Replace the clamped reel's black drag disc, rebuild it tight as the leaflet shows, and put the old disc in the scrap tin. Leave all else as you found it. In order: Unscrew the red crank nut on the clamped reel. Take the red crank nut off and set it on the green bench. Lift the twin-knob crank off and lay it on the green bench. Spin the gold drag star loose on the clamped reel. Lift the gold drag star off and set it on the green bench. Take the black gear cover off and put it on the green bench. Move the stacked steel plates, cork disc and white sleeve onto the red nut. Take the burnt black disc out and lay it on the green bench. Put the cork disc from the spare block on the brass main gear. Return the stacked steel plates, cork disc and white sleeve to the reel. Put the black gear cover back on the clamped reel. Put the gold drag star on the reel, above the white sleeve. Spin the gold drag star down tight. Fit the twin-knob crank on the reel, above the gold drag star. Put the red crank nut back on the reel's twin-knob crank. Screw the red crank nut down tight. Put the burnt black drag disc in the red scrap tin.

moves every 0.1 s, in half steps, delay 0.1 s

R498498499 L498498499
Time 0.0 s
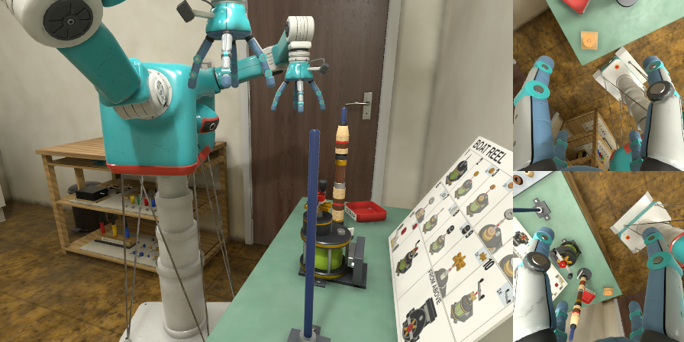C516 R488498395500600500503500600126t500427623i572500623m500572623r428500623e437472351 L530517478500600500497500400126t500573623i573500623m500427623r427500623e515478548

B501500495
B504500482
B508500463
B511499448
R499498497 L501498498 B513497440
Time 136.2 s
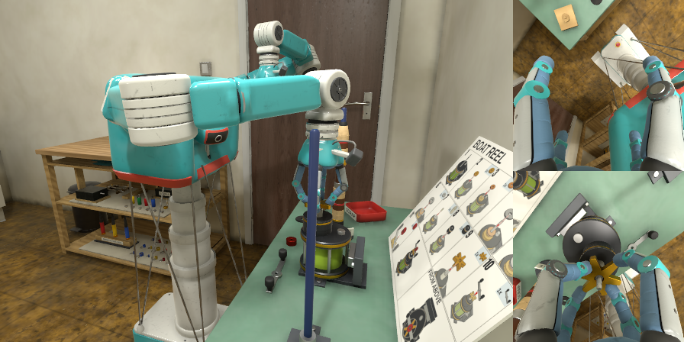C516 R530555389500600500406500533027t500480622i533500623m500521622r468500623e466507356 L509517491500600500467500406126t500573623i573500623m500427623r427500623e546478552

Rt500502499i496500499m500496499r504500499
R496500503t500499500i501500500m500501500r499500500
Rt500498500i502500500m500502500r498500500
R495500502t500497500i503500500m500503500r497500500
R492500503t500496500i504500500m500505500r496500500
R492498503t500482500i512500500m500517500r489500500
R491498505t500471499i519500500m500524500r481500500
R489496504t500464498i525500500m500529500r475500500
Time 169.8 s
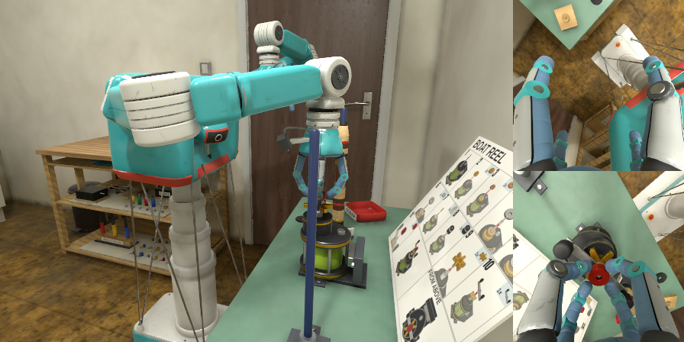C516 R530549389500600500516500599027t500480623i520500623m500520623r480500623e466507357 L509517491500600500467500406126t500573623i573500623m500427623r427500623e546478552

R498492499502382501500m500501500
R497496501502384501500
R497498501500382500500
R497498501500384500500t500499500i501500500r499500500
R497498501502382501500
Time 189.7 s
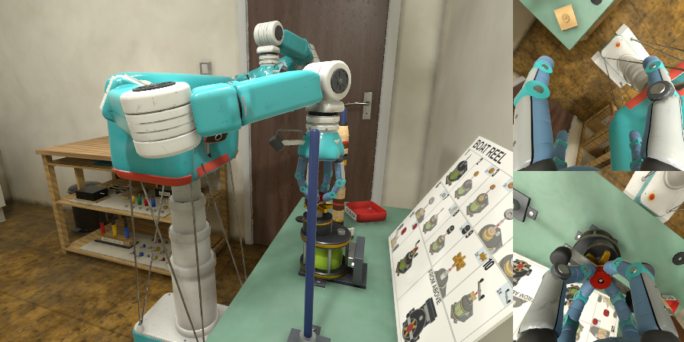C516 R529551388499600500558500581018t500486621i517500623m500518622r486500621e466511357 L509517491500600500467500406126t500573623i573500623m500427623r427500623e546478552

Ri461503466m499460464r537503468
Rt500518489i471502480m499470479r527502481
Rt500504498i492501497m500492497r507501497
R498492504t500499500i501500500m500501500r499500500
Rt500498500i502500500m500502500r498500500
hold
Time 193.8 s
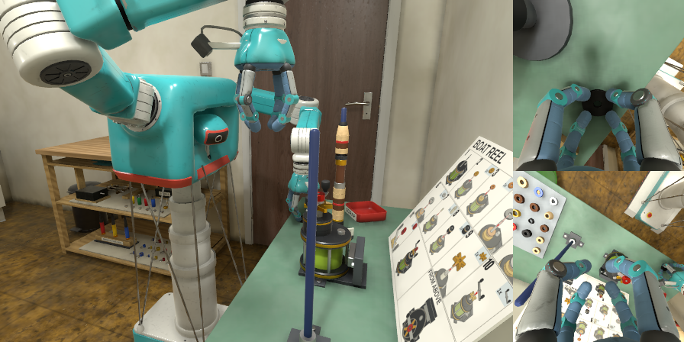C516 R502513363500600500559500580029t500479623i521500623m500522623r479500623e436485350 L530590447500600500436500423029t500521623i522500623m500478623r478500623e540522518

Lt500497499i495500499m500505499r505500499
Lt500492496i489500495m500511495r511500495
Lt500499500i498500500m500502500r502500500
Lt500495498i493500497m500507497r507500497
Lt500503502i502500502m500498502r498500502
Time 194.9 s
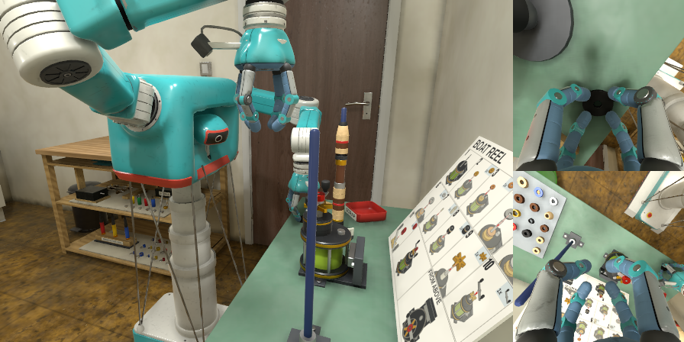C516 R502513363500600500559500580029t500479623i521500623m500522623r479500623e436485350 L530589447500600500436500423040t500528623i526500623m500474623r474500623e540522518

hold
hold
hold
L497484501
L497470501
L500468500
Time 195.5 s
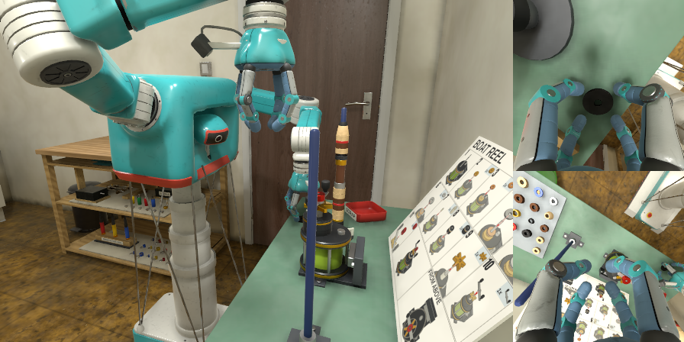C516 R502513363500600500559500580029t500479623i521500623m500522623r479500623e436485350 L530588447500600500436500423051t500533623i532500623m500468623r468500623e541521518

L500474500
L497494501
L497512501
L497514501
hold
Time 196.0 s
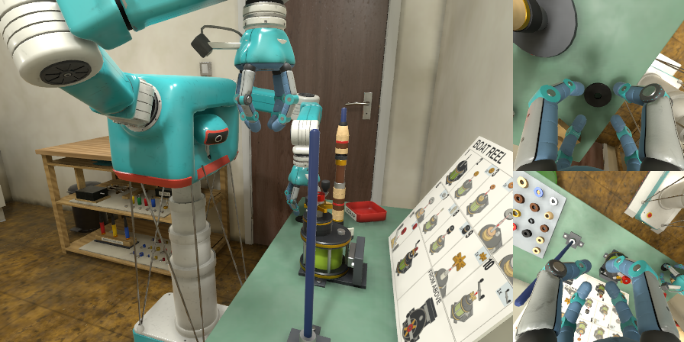C516 R502513363500600500559500580029t500479623i521500623m500522623r479500623e436485350 L530585447500600500436500423051t500533623i532500623m500468623r468500623e541519518

hold
hold
L500510500
L501522498t500497500i495500500m500505500r505500500
L500518500t500489500i488500500m500512500r512500500
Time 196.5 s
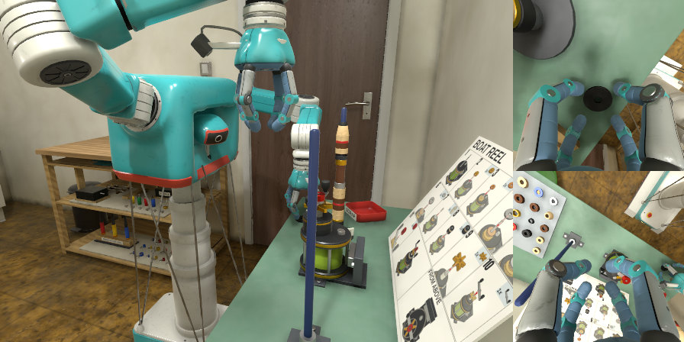C516 R502513363500600500559500580029t500479623i521500623m500522623r479500623e436485350 L530588447500600500436500423051t500533623i532500623m500468623r468500623e541521518

Li488500500m500512500r512500500
Lt500489501i494500500m500506500r506500500
L500498500t500496500i494500499m500506499r506500499
Lt500499500i498500499m500502499r502500499
Lt500496498i491500497m500509497r509500497
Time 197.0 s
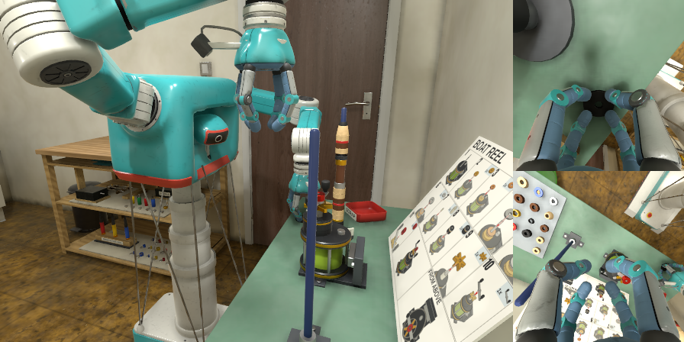C516 R502513363500600500559500580029t500479623i521500623m500522623r479500623e436485350 L530590447500600500436500423027t500520623i521500623m500479623r479500623e540522518

Lt500498500i498500500m500502500r502500500
Lt500495498i494500498m500506498r506500498
Lt500490496i488500494m500512494r512500494
Lt500501501i502500501m500498501r498500501
Lt500508502i510500503m500490503r490500503
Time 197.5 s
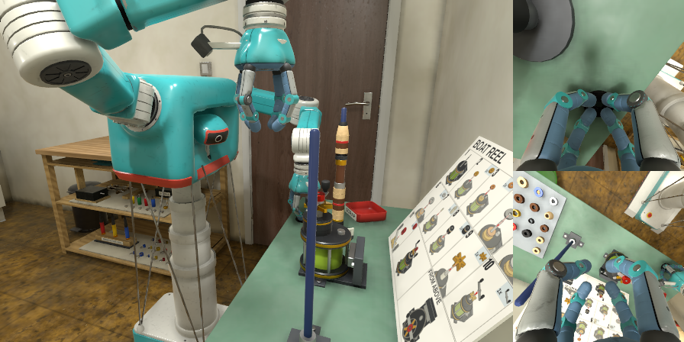C516 R502513363500600500559500580029t500479623i521500623m500522623r479500623e436485350 L530590447500600500436500423010t500513620i511500619m500489619r489500619e540522518

L497494501t500519503i521500504m500479504r479500504
Lt500516501i518500502m500482502r482500502
hold
L500496500i506500500m500494500r494500500
hold
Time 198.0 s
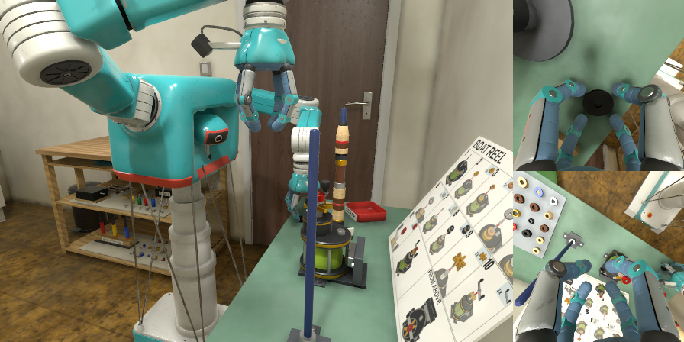C516 R502513363500600500559500580029t500479623i521500623m500522623r479500623e436485350 L530589447500600500436500423050t500532623i531500624m500469624r469500624e540522518

hold
hold
L497482501
L497470501
L500468500
L499476502
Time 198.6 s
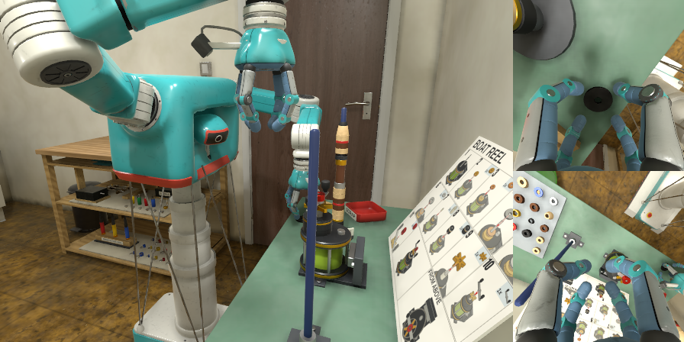C516 R502513363500600500559500580029t500479623i521500623m500522623r479500623e436485350 L530586447500600500436500423052t500533623i533500623m500467623r467500623e541520518

L497496501
L498512499
L498512499
L499502502
hold
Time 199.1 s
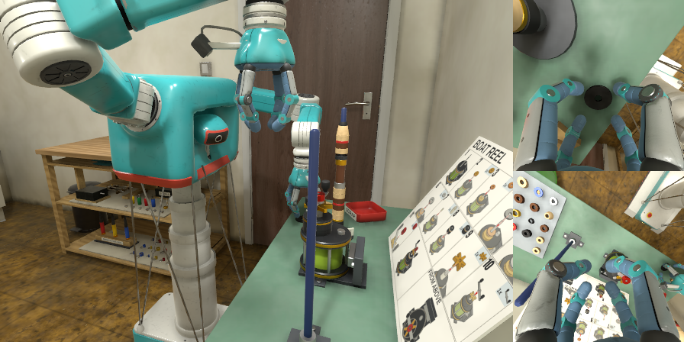C516 R502513363500600500559500580029t500479623i521500623m500522623r479500623e436485350 L530586447500600500436500423052t500533623i533500623m500467623r467500623e541520518

hold
L497512501
L497524501t500495500i495500500m500505500r505500500
L497518501t500488500i488500500m500512500r512500500
Lt500488500i488500500m500512500r512500500
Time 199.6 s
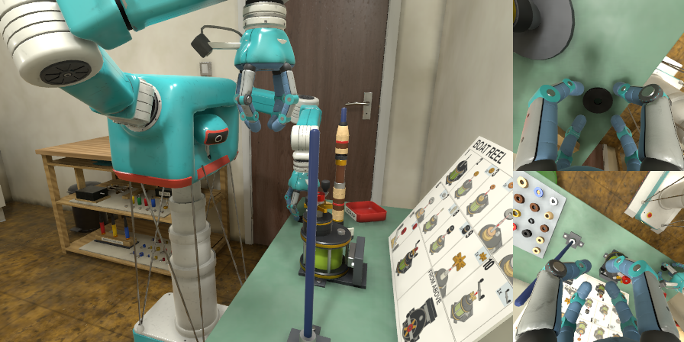C516 R502513363500600500559500580029t500479623i521500623m500522623r479500623e436485350 L530589447500600500436500423050t500532623i532500623m500468623r468500623e540521518

Lt500497499i497500499m500503499r503500499
Lt500493497i490500496m500510496r510500496
Lt500498499i497500499m500503499r503500499
Lt500492498i489500497m500511497r511500497
Lt500490496i485500494m500515494r515500494
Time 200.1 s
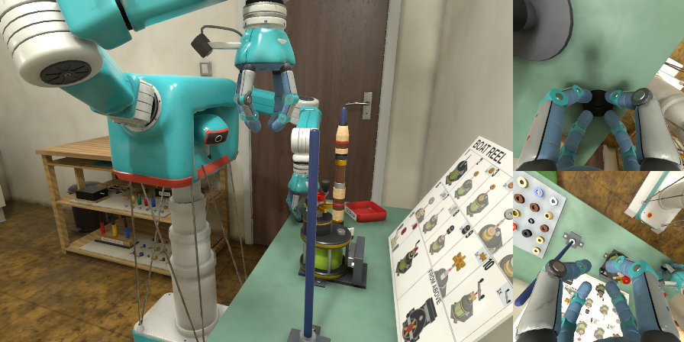C516 R502513363500600500559500580029t500479623i521500623m500522623r479500623e436485350 L530590447500600500436500423024t500519622i519500621m500481621r481500621e540522518

Lt500488494i483500491m500517491r517500491
Lt500503502i504500502m500496502r496500502
Lt500502502i501500502m500499502r499500502
Lt500513505i516500506m500485506r484500506
Lt500518503i521500504m500480504r479500504
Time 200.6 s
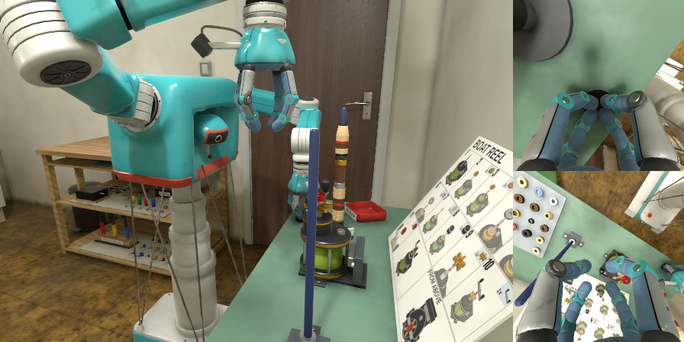C516 R502513363500600500559500580029t500479623i521500623m500522623r479500623e436485350 L530590447500600500436500423012t500514621i511500619m500489620r489500619e540522518

L500494500t500518502i520500503m500480503r480500503
hold
Lt500504500i506500500r494500500
hold
hold
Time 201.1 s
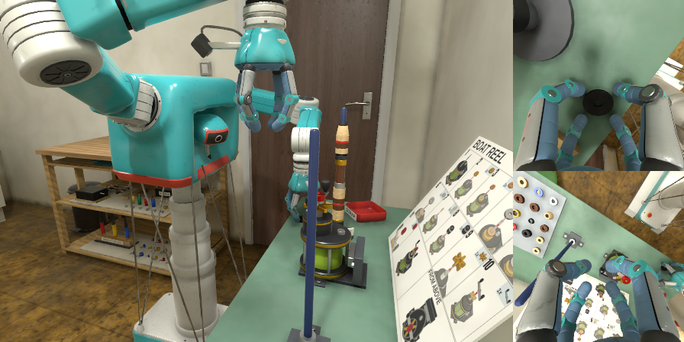C516 R502513363500600500559500580029t500479623i521500623m500522623r479500623e436485350 L530589447500600500436500423050t500533623i531500623m500469623r469500623e540522518

hold
L497480501
L497464501500496500500
L498464499500482500500
L497476501500470500500
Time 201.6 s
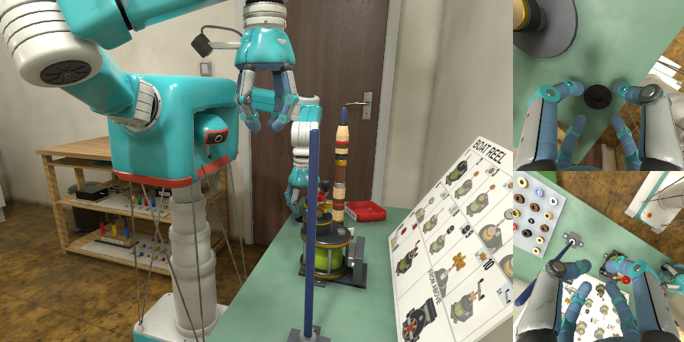C516 R502513363500600500559500580029t500479623i521500623m500522623r479500623e436485350 L530585447500600500439500421052t500533623i532500623m500468623r468500623e541520518

L499498502500476500500
L500516500500488500500
L498516499
hold
hold
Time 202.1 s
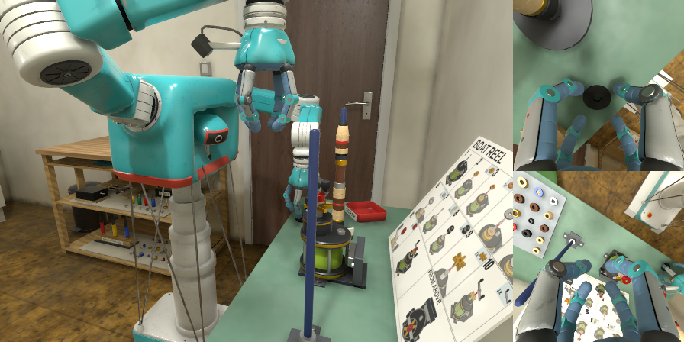C516 R502513363500600500559500580029t500479623i521500623m500522623r479500623e436485350 L530586447500600500451500413052t500533623i532500623m500468623r468500623e541520518

hold
L501510503
L501522503t500495500i496500500m500505500r504500500
L499518502t500487500i488500500m500513500r512500500
L500506500t500487500i488500500r512500500
Lt500496500i493500500m500506500r507500500
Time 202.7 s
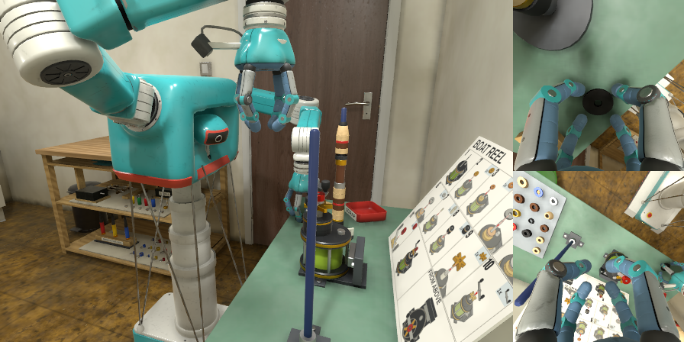C516 R502513363500600500559500580029t500479623i521500623m500522623r479500623e436485350 L530589447500600500451500413043t500528624i529500623m500472624r471500623e540522518

Lt500494498i492500497m500509497r508500497
Lt500497500i496500500m500503500r504500500
Lt500495498i494500498m500507497r506500498
Lt500491496i488500495m500512494r512500495
Lt500499500i499500500m500502500r501500500
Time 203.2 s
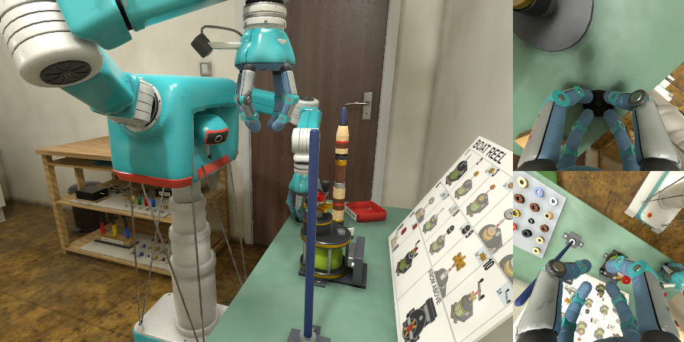C516 R502513363500600500559500580029t500479623i521500623m500522623r479500623e436485350 L530590447500600500451500413022t500518623i518500622m500482623r482500622e540522518

Lt500503502i503500502m500496503r497500502
Lm500493504
Lt500507501i508500502m500491502r492500502
L499496502t500513500i514500501m500485500r486500501
L499494502t500514500i515500500m500485500r485500500
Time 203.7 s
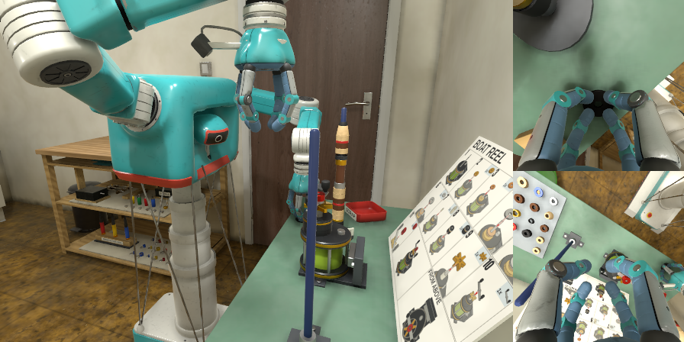C516 R502513363500600500559500580029t500479623i521500623m500522623r479500623e436485350 L530590447500600500451500413023t500519623i518500623m500482623r482500623e540522518

Li511500500r489500500
L498496499
hold
hold
hold
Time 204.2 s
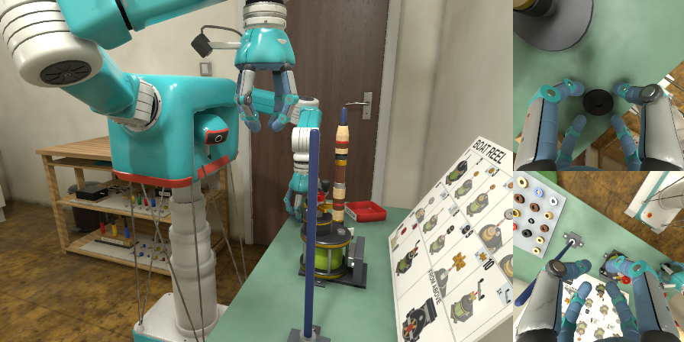C516 R502513363500600500559500580029t500479623i521500623m500522623r479500623e436485350 L530589447500600500451500413052t500533623i532500623m500467623r468500623e540522518

L499482502
L499468502
L500468500
L497476501
L497496501
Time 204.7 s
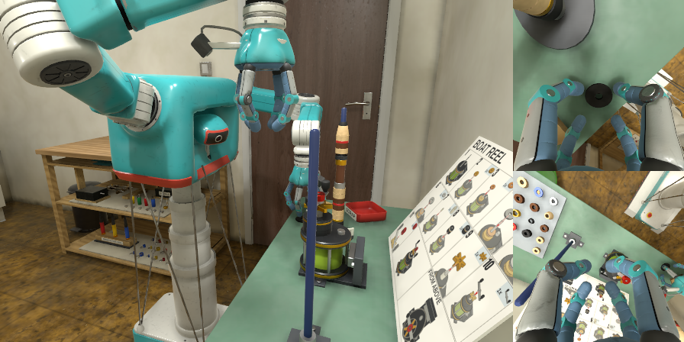C516 R502513363500600500559500580029t500479623i521500623m500522623r479500623e436485350 L530584447500600500451500413052t500533623i532500623m500467623r468500623e541519519

L498512499
L498512499
hold
hold
hold
L499512502
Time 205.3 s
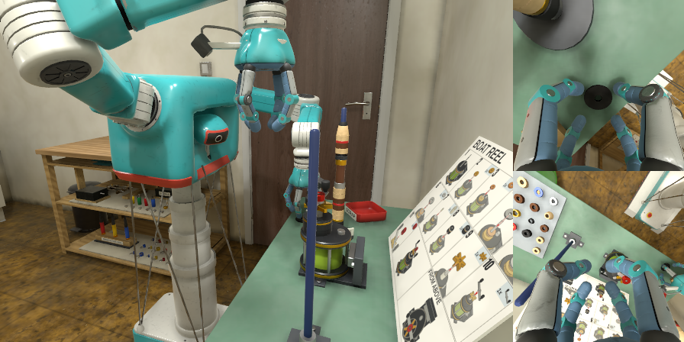C516 R502513363500600500559500580029t500479623i521500623m500522623r479500623e436485350 L530586447500600500451500413052t500533623i532500623m500467623r468500623e541520518

L499524502t500496500i496500500m500504500r504500500
L500518500t500488500i488500500m500512500r512500500
Lt500488500i488500500m500512500r512500500
Lt500493500i493500500m500507500r507500500
L497498501t500495498i492500497m500508497r508500497
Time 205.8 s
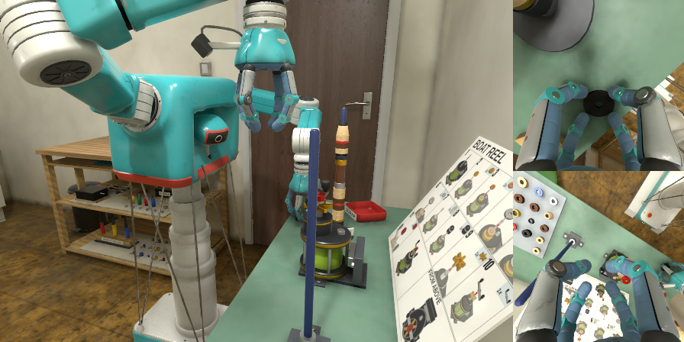C516 R502513363500600500559500580029t500479623i521500623m500522623r479500623e436485350 L531590447500600500451500413035t500523623i524500623m500475624r476500623e540522518

Lt500497500i496500500m500504500r504500500
Lt500496499i494500498m500506498r506500498
Lt500492497i488500495m500512495r512500495
Lt500499500i498500500m500502500r502500500
Lt500495498i493500497m500507497r507500497
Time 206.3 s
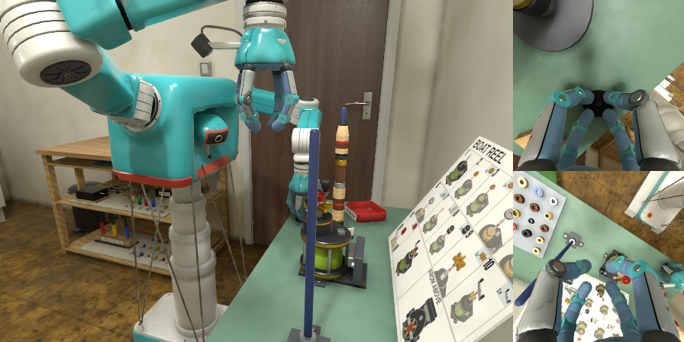C516 R502513363500600500559500580029t500479623i521500623m500522623r479500623e436485350 L530590447500600500451500413018t500516622i515500621m500484621r485500621e540522518

Lt500504502i506500503m500494503r494500503
Lt500508502i510500503m500490503r490500503
L500494500t500517502i519500503m500481503r481500503
Lt500515500i517500501m500483501r483500501
L497494501t500510500
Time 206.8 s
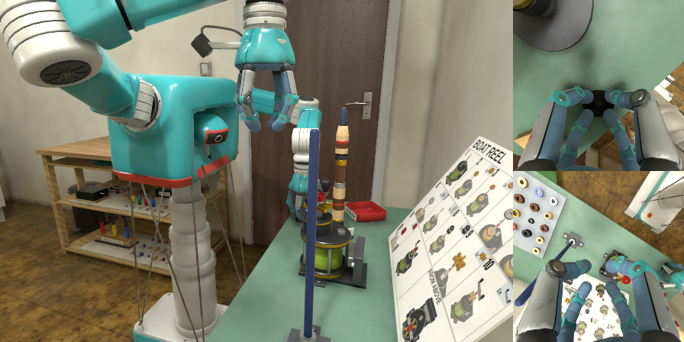C516 R502513363500600500559500580029t500479623i521500623m500522623r479500623e436485350 L530590447500600500451500413030t500523623i521500623m500479623r479500623e540522518

L497496501m500494500
hold
hold
hold
L497506505
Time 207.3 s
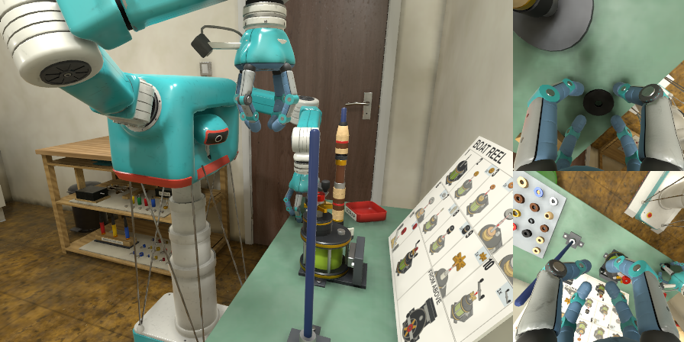C516 R502513363500600500559500580029t500479623i521500623m500522623r479500623e436485350 L530589447500600500451500413051t500532623i532500623m500468623r468500623e540522518

L496512509t500496500i496500500m500504500r504500500
L497508505t500488500i489500500m500512500r511500500
L499502502t500488500i489500500r511500500
Lt500492500i489500500m500512500r511500500
L497502501t500496497i494500497m500508497r507500497
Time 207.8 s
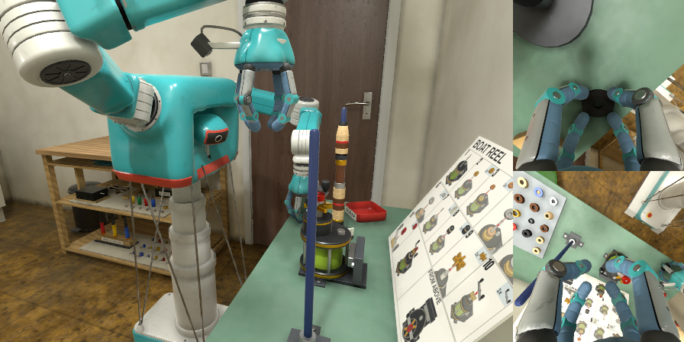C516 R502513363500600500559500580029t500479623i521500623m500522623r479500623e436485350 L530591448500600500451500413036t500523624i524500623m500474624r475500623e541523519

Lt500496497i494500497m500508496r506500497
Lt500493498i491500497m500510496r509500497
Lt500494499i490500497m500510497r510500497
Lt500493498i489500496m500511496r511500496
Lt500492497i487500495m500512495r513500495
Lt500491496i486500494m500514494r514500494
L499500502t500490496i485500494m500515494r515500494
L499482506i484500493m500516493r517500493
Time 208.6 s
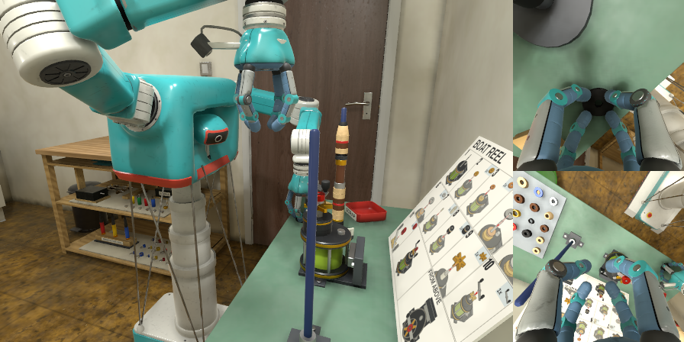C516 R502513363500600500559500580029t500479623i521500623m500522623r479500623e436485350 L530591448500600500451499413028t500519622i522500623m500478623r478500623e541523519

L500460515t500489495i482500492m500518492r518500492
L503448541501502498500t500488494i481500491m500519491r519500491
L513450566499504497500t500487494i480500490m500520490r520500490
L545458565498506499500t500486493i479500489m500521489r521500489
L574468545
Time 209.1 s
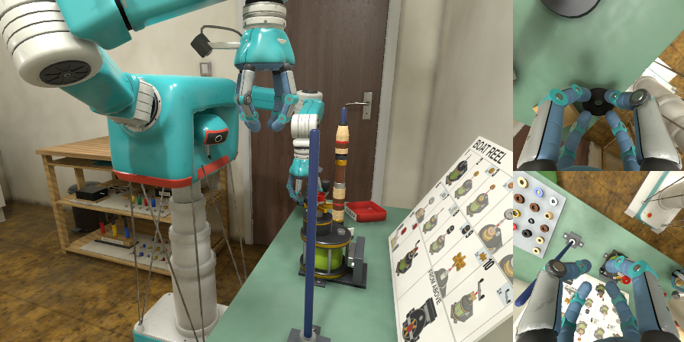C516 R502513363500600500559500580029t500479623i521500623m500522623r479500623e436485350 L533580458501600499449500414028t500519623i522500623m500478623r478500623e546517528

L590474520500504500500
L599478504499506497500
L600482489499506497500
L599484478499504497500
L590490467499504497500
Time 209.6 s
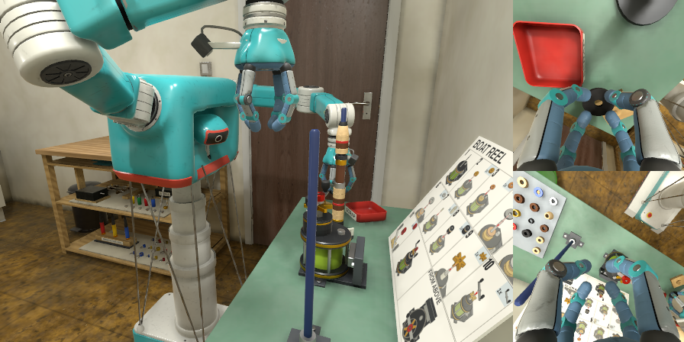C516 R502513363500600500559500580029t500479623i521500623m500522623r479500623e436485350 L560575460501600498445499416028t500519623i522500623m500478623r478500623e548513534

L580496465499504497500
L556510475
L528522487
L511516496
L503504499
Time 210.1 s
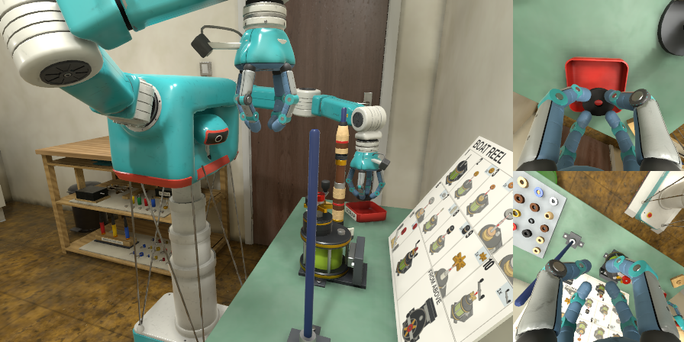C516 R502513363500600500559500580029t500479623i521500623m500522623r479500623e436485350 L575578454502600498443500418028t500519623i522500623m500478623r478500623e542514520

hold
hold
L501510498500504500500
L504524495500506500500
L502532496
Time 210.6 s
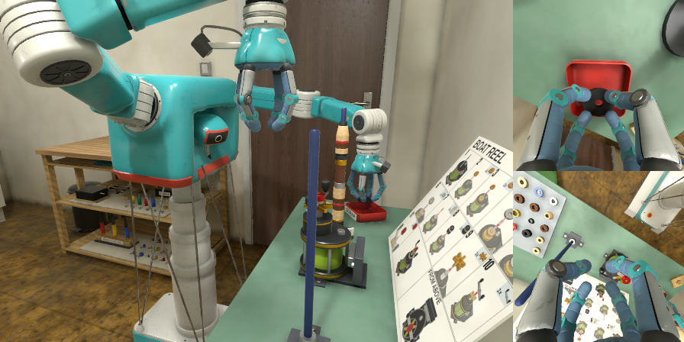C516 R502513363500600500559500580029t500479623i521500623m500522623r479500623e436485350 L576580453502600498442500419028t500519623i522500623m500478623r478500623e542516519

L499534497
L498530499
L497526501i479500490m500521490
L499516502t500492496i486500493m500514493r514500493
Lt500503499i498500498m500502498r502500498
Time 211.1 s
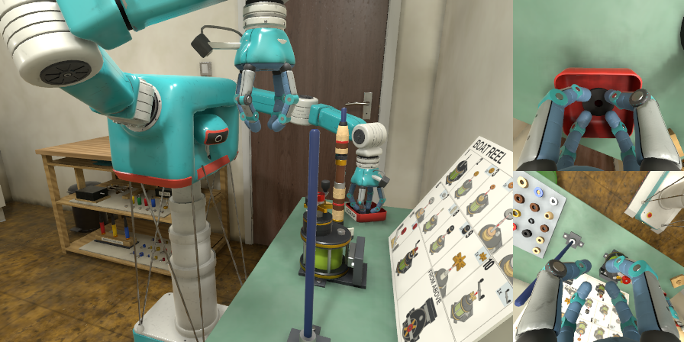C516 R502513363500600500559500580029t500479623i521500623m500522623r479500623e436485350 L576589453502600498441500419028t500519623i522500623m500478623r478500623e539521516

Lt500510500i507500500m500493500r493500500
Lt500511501i509500501m500491501r491500501
Li510500501r491500501
Li505500501
Lt500501500m500498500r498500500
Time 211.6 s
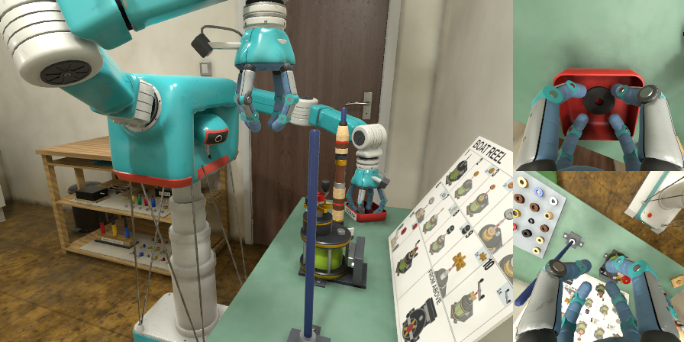C516 R502513363500600500559500580029t500479623i521500623m500522623r479500623e436485350 L576589453502600498441500419046t500530623i530500623m500471623r470500623e539521516

hold
L498494499
L498474499
L497452501
L496434509
L491428520
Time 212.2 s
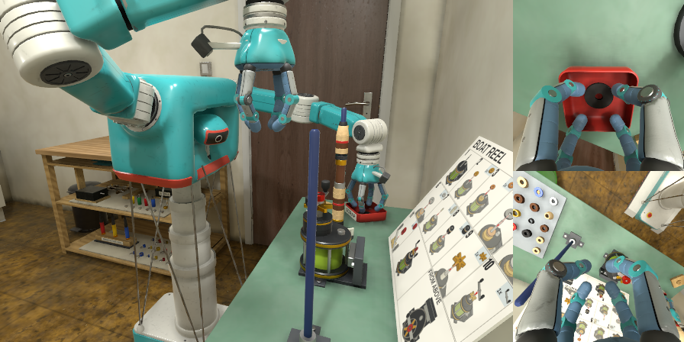C516 R502513363500600500559500580029t500479623i521500623m500522623r479500623e436485350 L576584452502600498441500419047t500530623i531500623m500470623r469500623e540518517

L483428545
L473436571
L470442583501500503500
L467446584
L465446585
